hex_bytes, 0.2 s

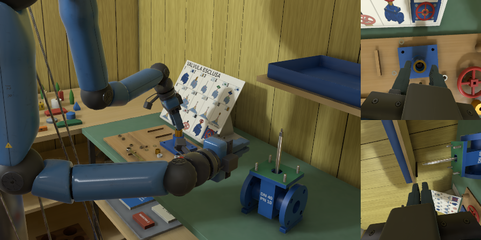R 161 426 920, 69 0 72, 0 100 0, 7. L 4 605 1496, 32 94 11, 33 0 -94, 40. Base. Camera 1497, 1 37 93, 100 -2 0

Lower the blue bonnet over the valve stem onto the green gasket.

800800800800800800E8D7B97E589C80080080093B800800800
